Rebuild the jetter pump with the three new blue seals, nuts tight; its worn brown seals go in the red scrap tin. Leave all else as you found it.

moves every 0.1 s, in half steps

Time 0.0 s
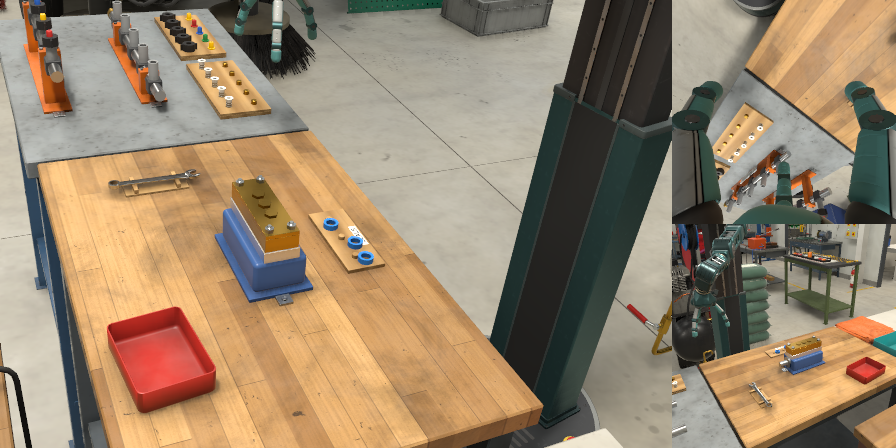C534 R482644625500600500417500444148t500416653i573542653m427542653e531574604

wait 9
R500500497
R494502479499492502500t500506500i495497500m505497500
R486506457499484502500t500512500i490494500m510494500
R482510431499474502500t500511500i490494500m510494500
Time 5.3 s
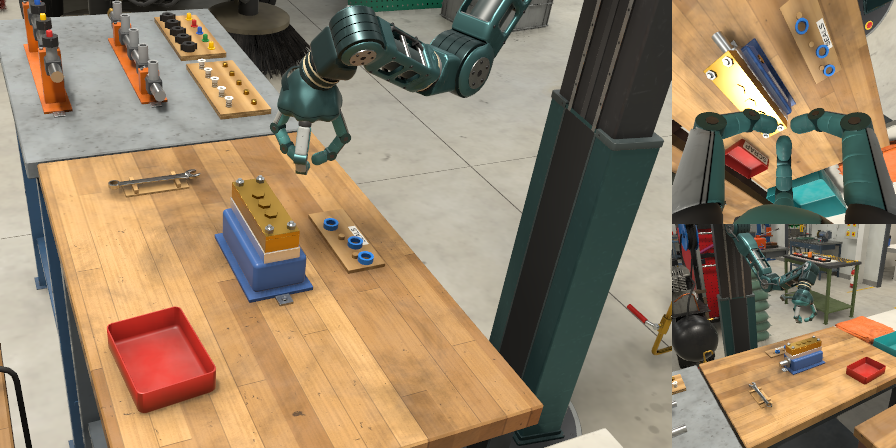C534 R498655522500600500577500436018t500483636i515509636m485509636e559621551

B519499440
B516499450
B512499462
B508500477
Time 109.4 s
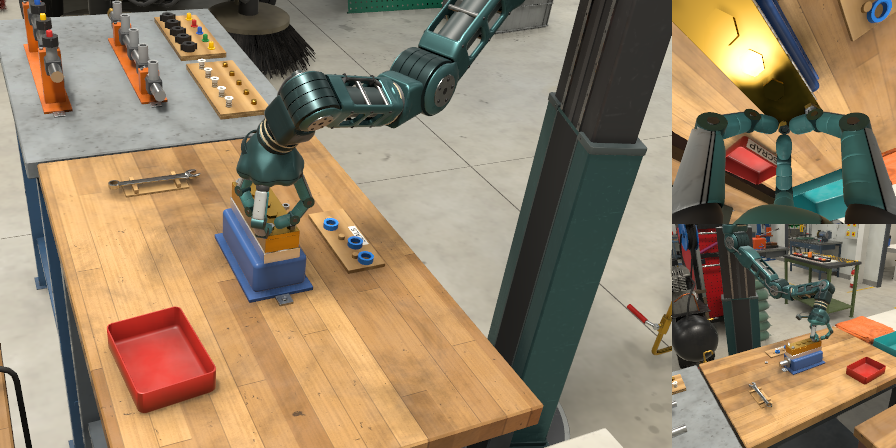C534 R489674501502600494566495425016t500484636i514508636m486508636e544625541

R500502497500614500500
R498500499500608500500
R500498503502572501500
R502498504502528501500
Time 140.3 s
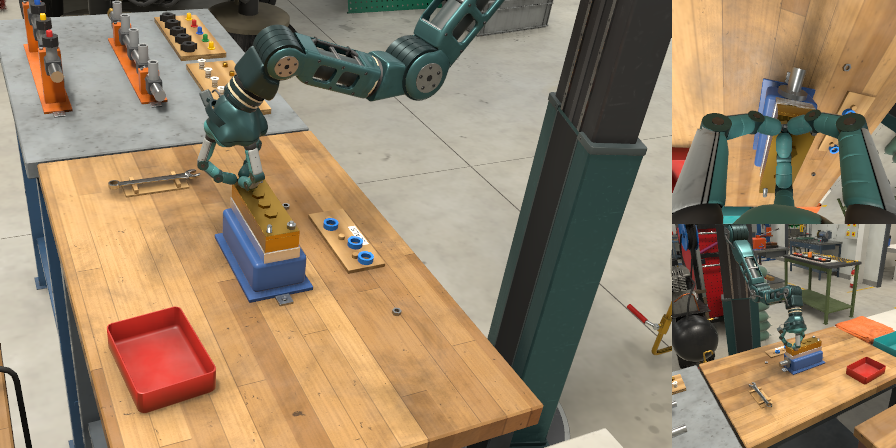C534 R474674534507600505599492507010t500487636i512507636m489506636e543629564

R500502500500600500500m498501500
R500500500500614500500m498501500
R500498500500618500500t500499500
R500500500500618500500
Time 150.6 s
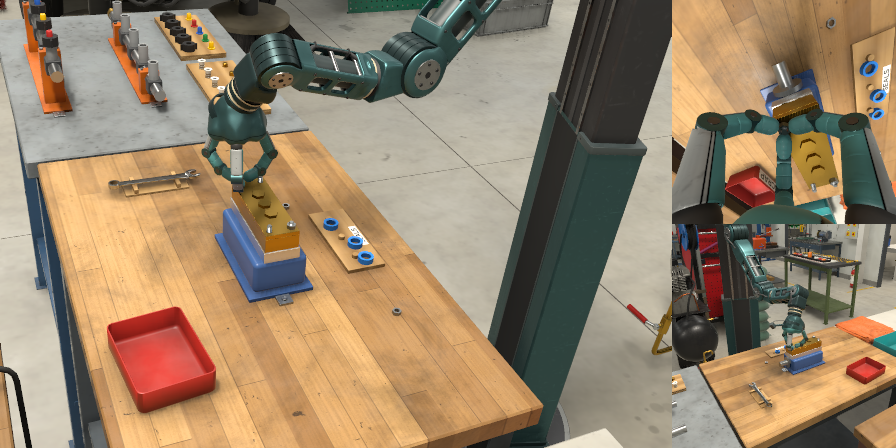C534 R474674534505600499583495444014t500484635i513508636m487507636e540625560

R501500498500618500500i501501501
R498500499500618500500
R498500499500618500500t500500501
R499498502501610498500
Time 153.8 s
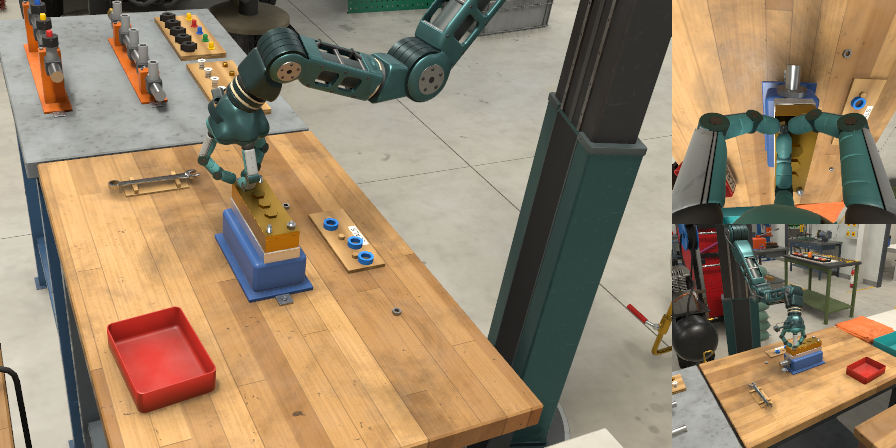C534 R474674534506600502599495484013t500485636i513508637m488507636e543629563

R498500499500616500500m498501500
R500498500500618500500
R501500498500618500500
R498500499502618501500t500501500
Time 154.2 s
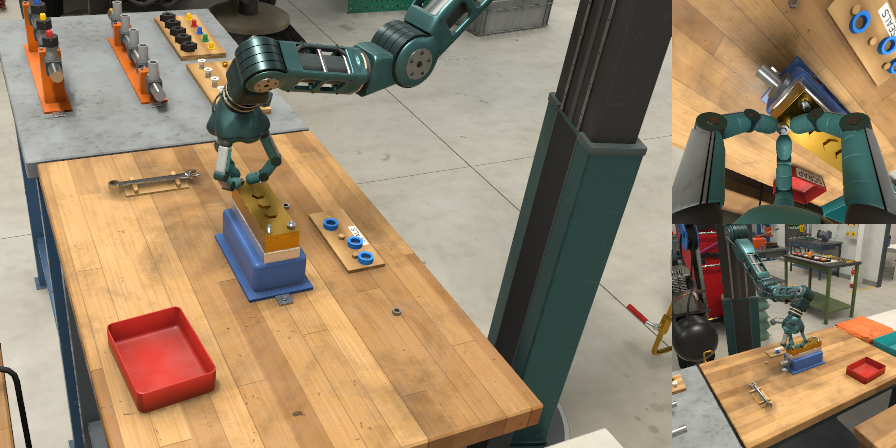C534 R474674533505600497550495414016t500483636i514508637m486508636e535619556

R497500500500618500500
R499498502500610500500
R500498503501568498500
R500498503501524498500
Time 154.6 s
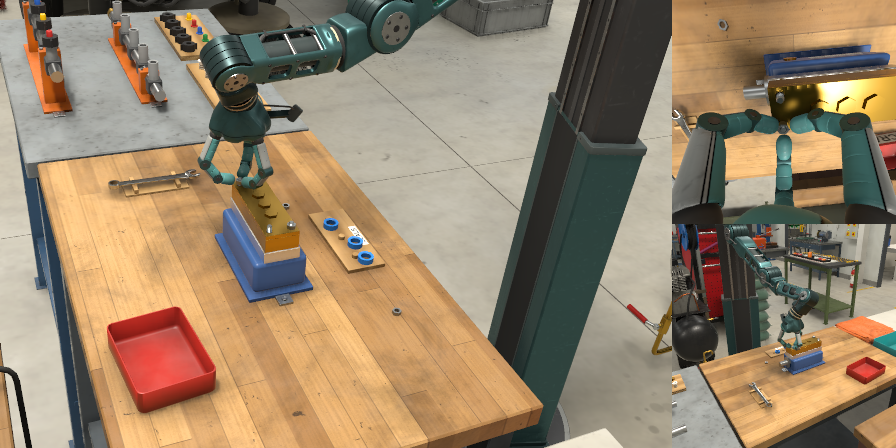C534 R474674534502600495479495402016t500484637i515508637m486508636e525604553

R502500501500504500500
hold
hold
R498500499500498500500t500503500i497498500m502499500
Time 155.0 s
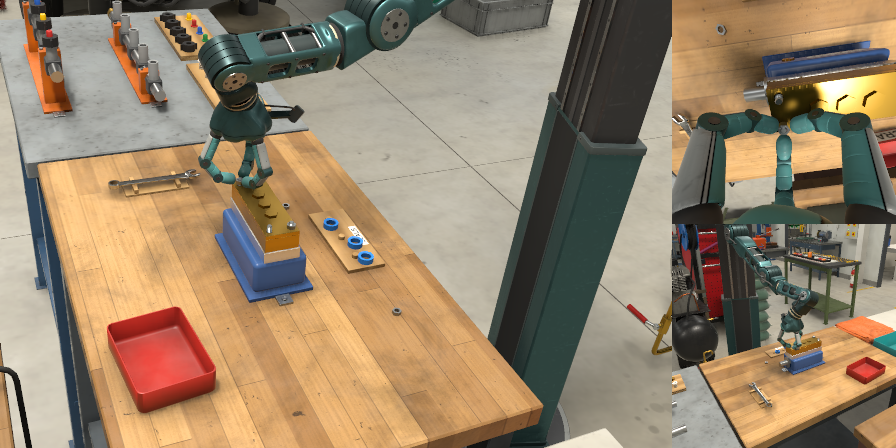C534 R474674534501600495477495403016t500484637i515508637m486508636e525604553

R498500499500492500500t500505500i495497500m504498500
R498500499500468500500t500505500
R498500499500440500500t500499500i495497500m504498500
R500502497499412502500i500500499m502499500
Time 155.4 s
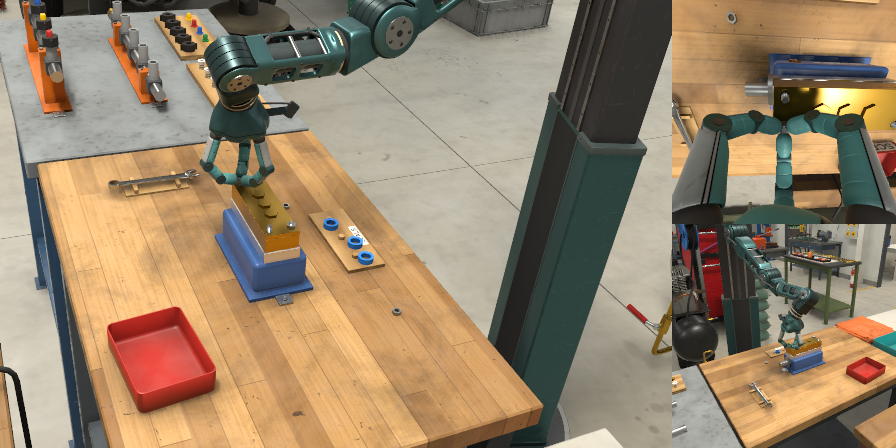C534 R474674534503600495501495400009t500487637i511506638m489506637e528609553

R500502497499392502500t500504497i495497496m504498497
R500504500500384500500t500506497
R500504500502382501500
R500504500500380500500i494496496
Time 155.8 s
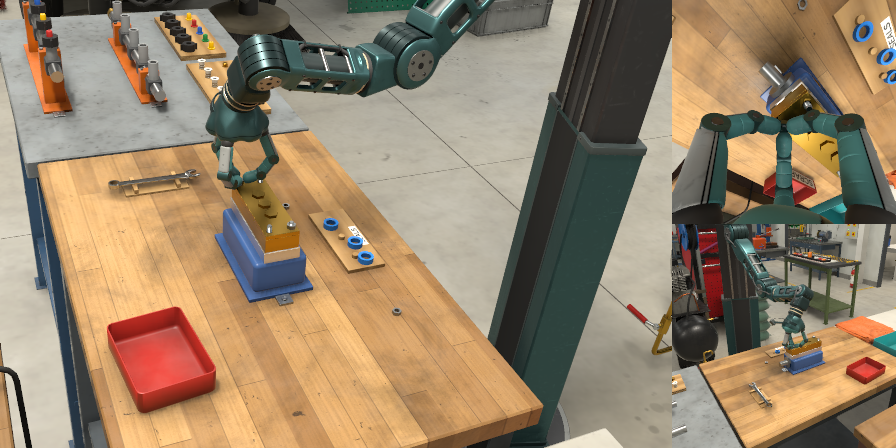C534 R474673533506600499575495434008t500487637i511506637m490506636e539623558

R500504500500380500500t500505497i493496495m504497497
R500504500499380502500t500506497i493495495
R498504499499388502500i492495494m506496496
R498502499499430502500
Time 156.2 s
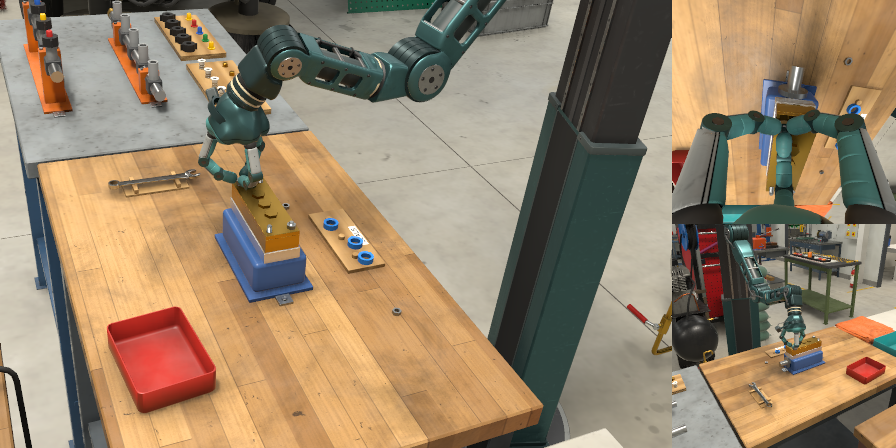C534 R474673534505600504599495515008t500488636i511506637m490506636e544631566

R498504499499474502500t500506496i491494493m507496495
R498504499t500507495i490494492m508495493
Ri489493492m509495493
Rt500506497i492495494m507496495
R498504499498502499500t500502499i497498498m502499498
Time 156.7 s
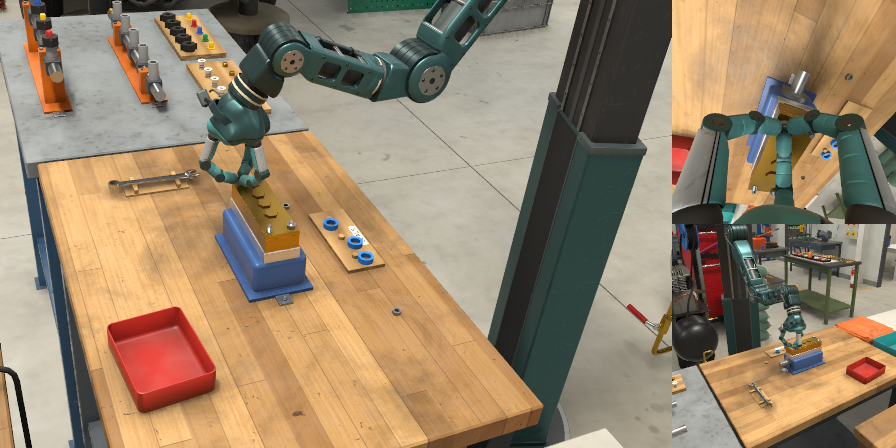C534 R474673534503600504596496526008t500488636i511506637m490506636e545631567

R498504499498506499500t500499500i501500500m499500500
R498504499500526500500t500498500i501501500m499501500
R498504499500550500500t500497500i502501500m498501500
R500504500499580502500t500497500i503502500m497501500
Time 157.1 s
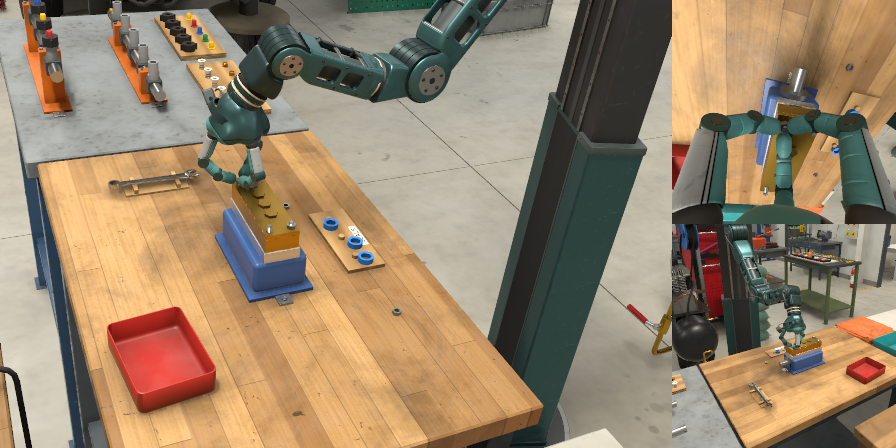C534 R474674534504600503600496507011t500486636i512507637m489506636e545631565

R500502500499606502500
R498498499500616503500m498501500
R500498497502618504500
R501500498502618504500
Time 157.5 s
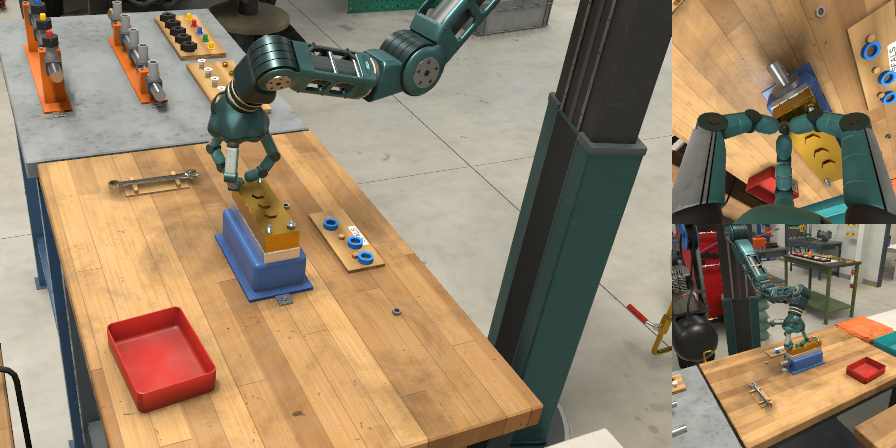C534 R474674534503600499572497430015t500484636i514508636m486508636e540624558

R498500499502616504500
R498500499502606501500
R499500502502596501500
R499500502502574501500
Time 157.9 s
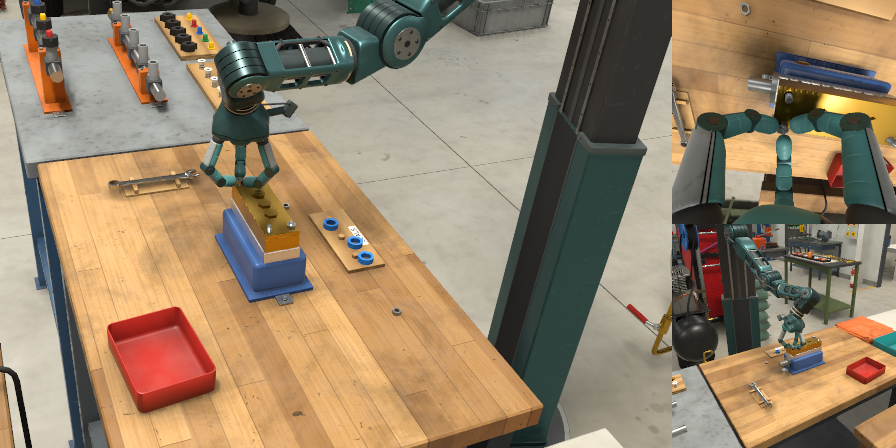C534 R474674533500600499499499400016t500484636i514508636m486508636e529609552

R500498500503538500500
hold
hold
hold
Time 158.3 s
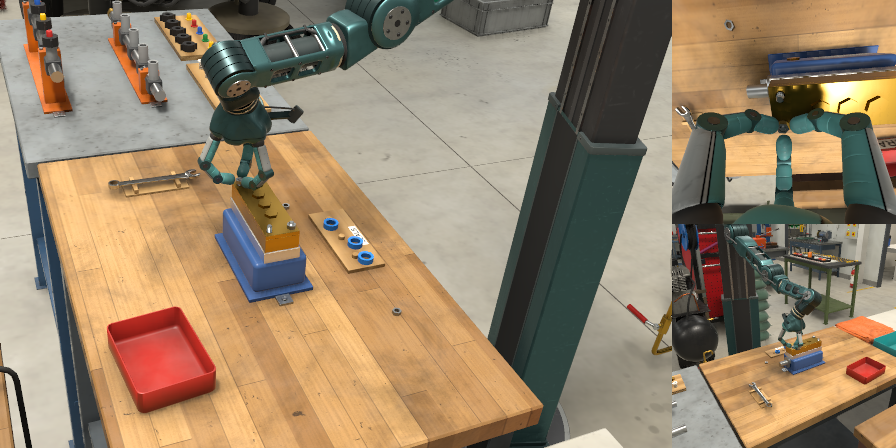C534 R474674533500600500482500402016t500484636i514508636m486508636e525603551

R502502501t500505500i496498500m504498500
R500502503498494499500
R499500502500468500500t500502500i496498500
R500500500499440502500t500498500i496498500m499500500
